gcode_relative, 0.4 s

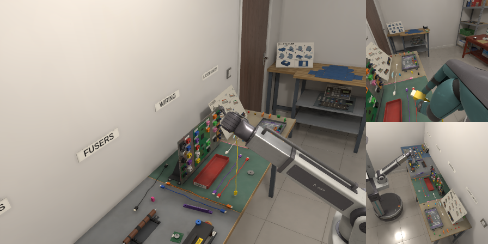R 611 -217 1257, 45 -46 -76, -71 -71 0, 0, tips 17 28 122, 17 55 121, 7 33 73, -8 29 65, -17 31 58. Base. Camera 378 980 1964, 34 -81 -47, -93 -36 -6

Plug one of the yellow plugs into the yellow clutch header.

G91 G1 X10.4 Y-5.2 Z-17.2 A0.0 B0.0 C0.0 S0.0
M100 (thumb) 0.0 1.0 0.0
M100 (index) 0.0 -1.0 0.0
M100 (middle) 0.0 0.0 -1.1
M100 (little) 0.6 0.5 -1.7
